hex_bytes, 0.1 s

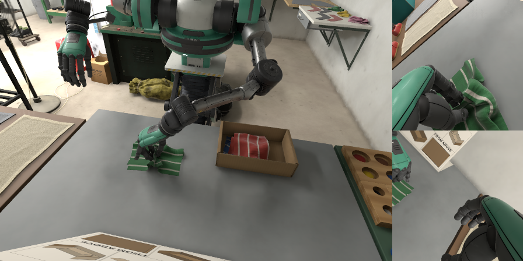R -345 345 653, 1 99 -11, 6 -11 -99, 61, tips 15 9 124, 21 84 125, 4 84 125, -12 85 121, -28 87 109. L -115 531 505, 0 100 0, 99 0 -13, 4, tips 15 -33 125, 21 -52 126, 4 -51 126, -12 -47 122, -28 -90 109. Base. Camera 1357, 3 65 76, 100 -5 0

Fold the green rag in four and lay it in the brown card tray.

8008008008008008005EC8008008008008008008008008008008008008008008008057FF7BD800800800FFF800800800800800800800800800800800800800800800800800800
